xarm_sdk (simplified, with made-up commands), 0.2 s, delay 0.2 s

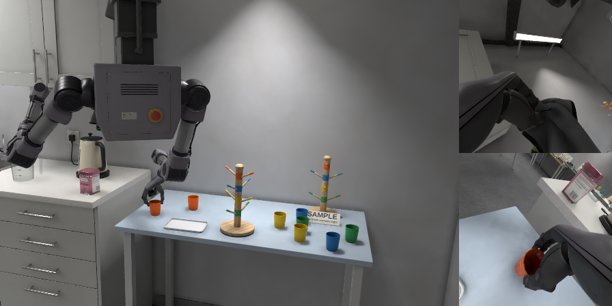R 459 -131 865, -4 -13 -99, 24 96 -14, 50, tips 15 14 124, 23 78 125, 5 80 125, -11 40 62, -27 38 56. L 481 129 1385, 13 -89 -44, -6 44 -90, 3, tips 18 -30 125, 21 -51 126, 5 -46 125, -12 -43 56, -28 -40 51. Base. Camera -1490 171 1568, 92 -33 -22, -33 -94 3
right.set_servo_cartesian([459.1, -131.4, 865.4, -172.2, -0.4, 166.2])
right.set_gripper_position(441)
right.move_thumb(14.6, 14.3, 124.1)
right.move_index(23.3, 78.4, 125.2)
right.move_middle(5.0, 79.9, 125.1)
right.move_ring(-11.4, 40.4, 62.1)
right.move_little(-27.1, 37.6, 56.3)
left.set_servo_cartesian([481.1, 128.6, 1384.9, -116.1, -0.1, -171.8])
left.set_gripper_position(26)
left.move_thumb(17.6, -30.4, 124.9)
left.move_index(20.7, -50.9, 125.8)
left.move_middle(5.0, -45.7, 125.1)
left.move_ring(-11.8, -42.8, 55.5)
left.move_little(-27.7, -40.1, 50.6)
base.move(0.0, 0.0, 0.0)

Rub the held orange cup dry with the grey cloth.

right.set_servo_cartesian([459.0, -132.7, 878.5, -172.2, -0.4, 166.2])
right.set_gripper_position(312)
right.move_thumb(17.5, 41.0, 119.2)
right.move_index(22.4, 64.5, 123.2)
right.move_middle(5.0, 64.9, 122.1)
right.move_ring(-11.4, 41.5, 58.2)
right.move_little(-27.1, 37.7, 53.4)
left.set_servo_cartesian([481.1, 128.6, 1385.0, -116.1, 0.0, -171.9])
left.set_gripper_position(2)
left.move_thumb(17.1, -54.2, 116.9)
left.move_index(19.8, -36.6, 119.9)
left.move_middle(5.0, -37.3, 119.7)
left.move_ring(-11.6, -42.5, 55.8)
left.move_little(-27.4, -39.5, 51.1)
base.move(0.0, -0.1, 0.0)
